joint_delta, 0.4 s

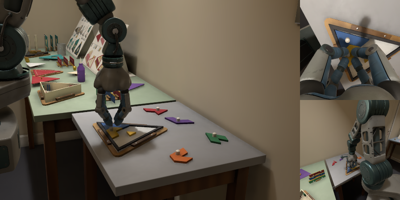R joints -45 60 11 134 0 35 52, 446 48 52, 0 0 -100, 40 -92 0, 16, tips 0 -17 158, 17 0 157, 0 18 158, -17 0 157. Torso joints 565. Base. Camera 85 -791 402, 48 82 -30, 87 -49 3

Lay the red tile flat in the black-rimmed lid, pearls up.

R548325607309502585228499t500500500i500500500m500500500r500500500 B500500500
